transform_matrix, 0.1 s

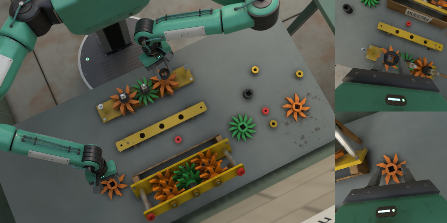R 686 -282 62, 50 -4 -86, -9 -100 -1, 57. L 399 91 182, 50 9 -86, 17 -99 -1, 40. Base. Camera 712 -60 1367, -14 8 -99, 43 90 1
right matrix: 0.860 -0.093 0.501 0.686 -0.083 -0.996 -0.042 -0.282 0.503 -0.006 -0.864 0.062; gripper: 0.057
left matrix: 0.850 0.167 0.500 0.399 0.140 -0.986 0.091 0.091 0.508 -0.008 -0.861 0.182; gripper: 0.040
base: 0.000 0.000 0.000

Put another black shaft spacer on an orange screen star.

right matrix: 0.860 -0.093 0.501 0.685 -0.083 -0.996 -0.042 -0.282 0.503 -0.006 -0.864 0.062
left matrix: 0.850 0.166 0.499 0.398 0.140 -0.986 0.089 0.091 0.507 -0.006 -0.862 0.178; gripper: 0.001
